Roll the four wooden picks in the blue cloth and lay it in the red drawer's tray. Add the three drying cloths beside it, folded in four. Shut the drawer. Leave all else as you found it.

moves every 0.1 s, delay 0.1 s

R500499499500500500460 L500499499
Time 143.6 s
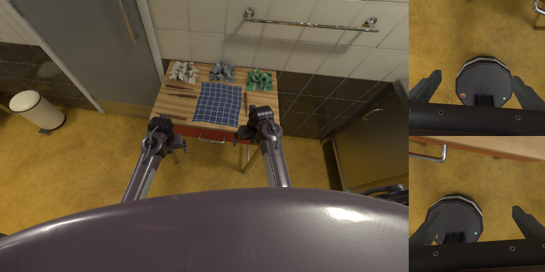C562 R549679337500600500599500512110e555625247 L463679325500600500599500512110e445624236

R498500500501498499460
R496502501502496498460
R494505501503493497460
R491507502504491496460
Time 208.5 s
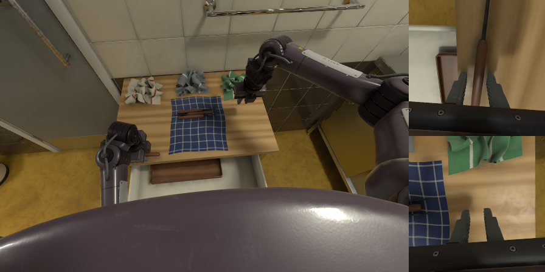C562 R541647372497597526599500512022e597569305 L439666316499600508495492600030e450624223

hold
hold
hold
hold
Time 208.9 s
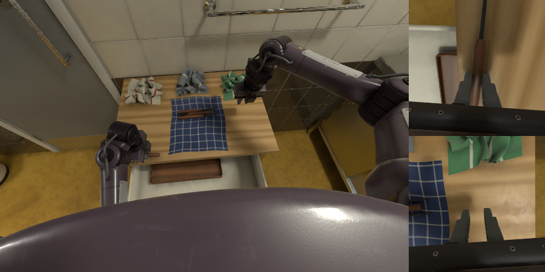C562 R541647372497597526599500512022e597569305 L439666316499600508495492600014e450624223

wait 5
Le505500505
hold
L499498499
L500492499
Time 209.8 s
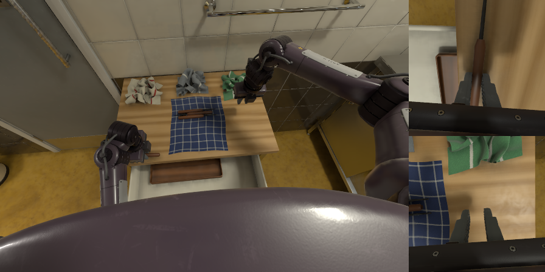C562 R541647372497597526599500512022e597569305 L439666316499600508495492600014e452624224

L501484500501501500500
L503478503
L508477508501500500500e509500516
L518484516501499500500e502501520
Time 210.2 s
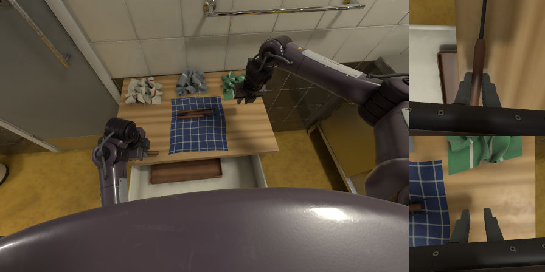C562 R541647372497597526599500512022e597569305 L440658317499600509496491599014e455624227

L525493522501499500500
L527497524501499500500
L527498525502499499500
L528498524502499499500
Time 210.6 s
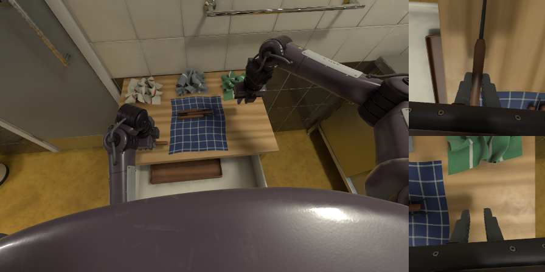C562 R540647372497597526599500512022e597569305 L451655327499599511494489599014e452624237

L528498524502499500500
L528498524502499500500
L527498525502499499500
L527498525503499499500
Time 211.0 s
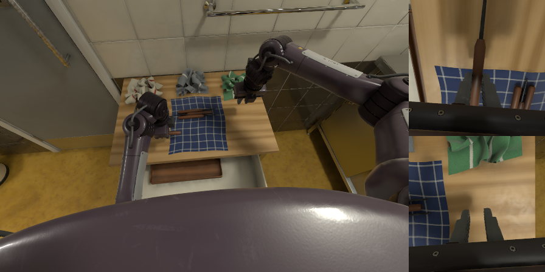C562 R541647372497597526599500512022e597569305 L464655339498599513492487599014e450623248

L528498524
L528498524502499500500
L528497524502499500500
L528498524502499499500
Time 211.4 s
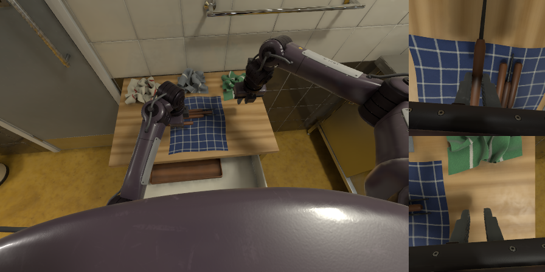C562 R541647372497597526599500512022e597569305 L476654350498599516491484598014e450619260

L527498524502499499500
L527497524502499500500
L526499523502499500500
L522507519502500499500
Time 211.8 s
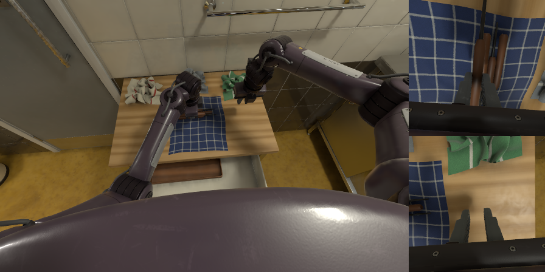C562 R540647372497597526599500512022e597569305 L489654362498598517489482598014e454612271

L515513513502500499500
L506515506
L500512501
L499506499
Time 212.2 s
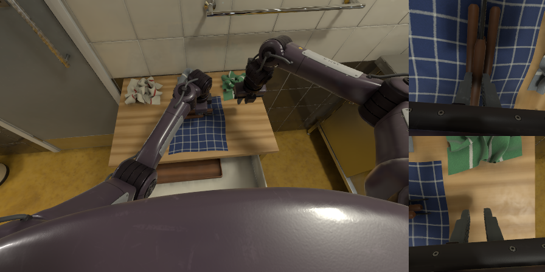C562 R540647372497597526599500512022e596569305 L494659367498598519489481597014e455609275

hold
hold
L499500498
L499501498
hold
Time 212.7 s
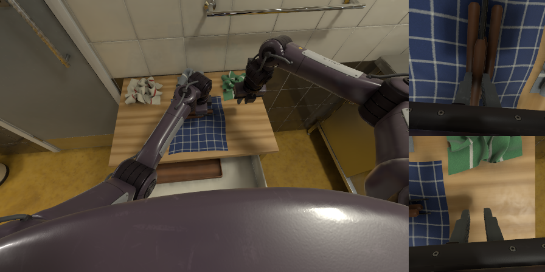C562 R540647372497597526599500512022e597569305 L494661367498598519489481597014e455610275

L499500499
hold
hold
L499499499500500500519
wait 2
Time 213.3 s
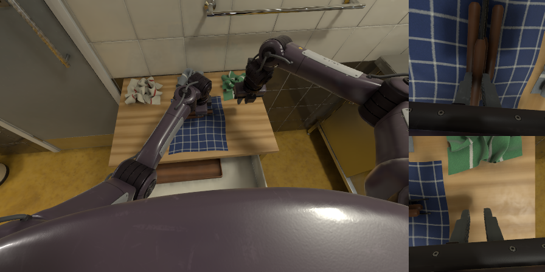C562 R540647372497597526599500512022e597569305 L494661367498598519489481597014e455609275

hold
hold
hold
hold
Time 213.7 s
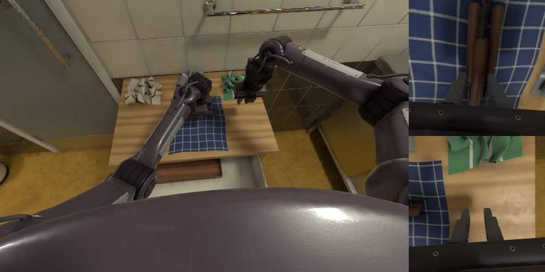C562 R540647372497597526599500512022e597569305 L494661367498598519489481597033e455609275

hold
R498499501500500500512 L499492498
R496499503 L499484499
R494498506 L498477500500503501500
R494498508 L495475501500506502500
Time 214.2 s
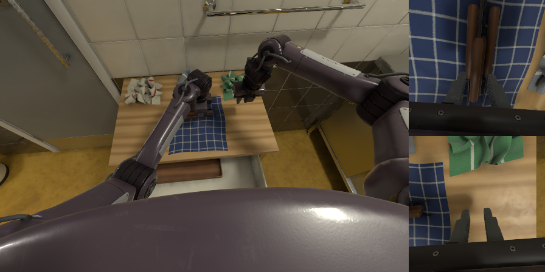C562 R539647374496597526599501512022e595569306 L494655367498598519491481598033e456609275

R493499509 L491483504500511502500
R492499510 L488494505500515503500
R491499510 L487499505500516504500
R491499509 L487499506501516504500
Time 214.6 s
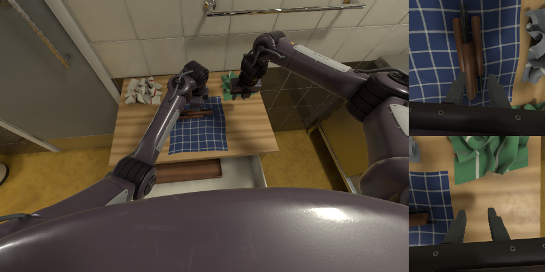C562 R536647379497597525599501512034e590569309 L490651370497598520512481597033e455608277

R490499509 L488499506501516504500e494492510
R490499508 L488499506500516504500e494492511
R488500507 L487499506500516503500e494493510
R488501506 L487499505500516503500
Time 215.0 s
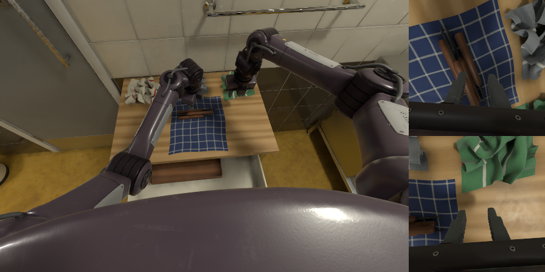C562 R531647383496597525599501512034e584569311 L485651373497598521537482591033e452606280

R488501506 L488498505500516504500
R487501505 L488499505500516504500
R487501505 L488499506500516504500
R487501505 L488499506500516504500
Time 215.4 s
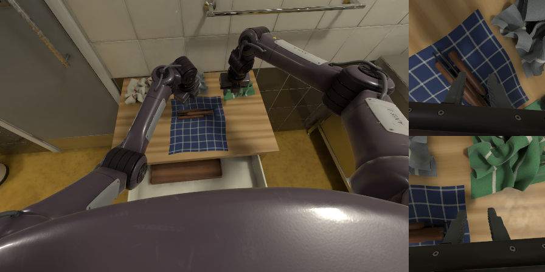C562 R526648386496597526599501512034e578569314 L479651376496597522559485579033e449604282

R487501505 L488499505501516503500
R487501505 L487498505501517503500
R487501504 L487499505500517504500
R487501504 L488499506500516504500
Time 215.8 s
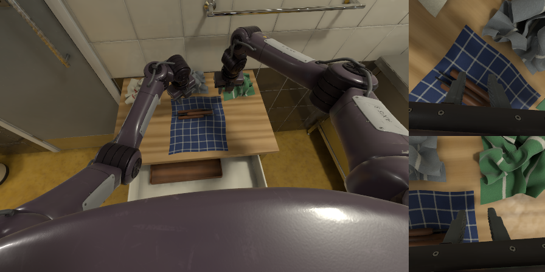C562 R521649388497597525599500512034e571569315 L474651379496597523578488561033e446602285

R488502505 L488499506500516504500
R489503505 L488498505500516504500
R489504505 L489498505500516503500
R489506504 L488498505501516503500
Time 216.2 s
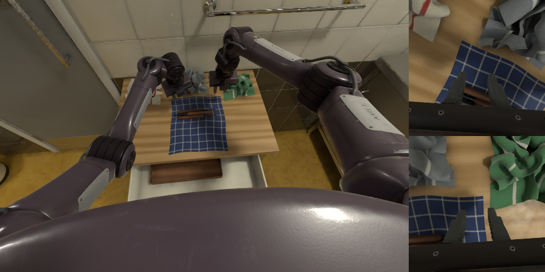C562 R516651391497597525599500512034e564569316 L469651382496597524592493539033e442598288

R491508504 L488499505501516504500
R493509503 L489500506500516504500
R494509502 L490506507500513503500
R496508501 L492513508500510502500
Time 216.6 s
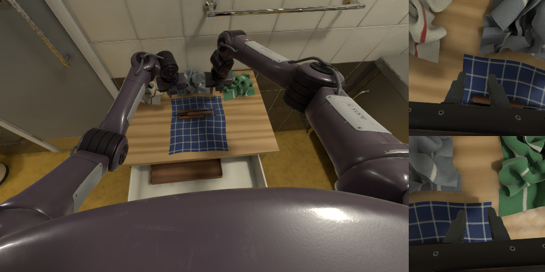C562 R512656394497597525599500512034e557571317 L465652385497597526599499517033e439594291

R497506501 L495516507
R498504500 L498513506501501501500
L499507502
hold
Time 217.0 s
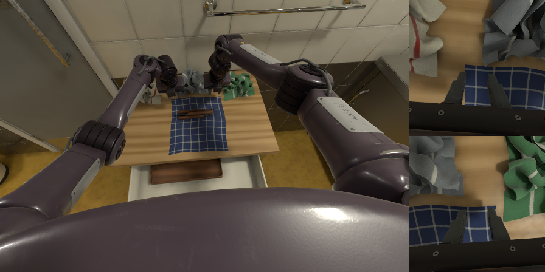C562 R511658394497597526599500512034e554571316 L463658388497597526599500512033e439592293

hold
R500499498
hold
hold
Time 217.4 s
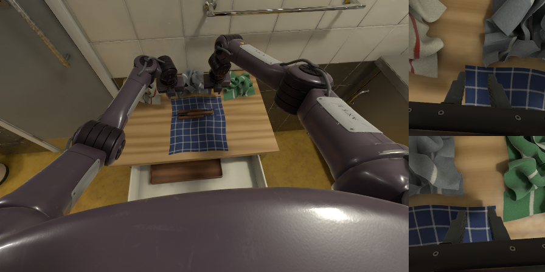C562 R511658395497597526599500512034e553571316 L463658389497596526599500512033e438592293

hold
hold
R502498496 L501498497
L502498497
hold
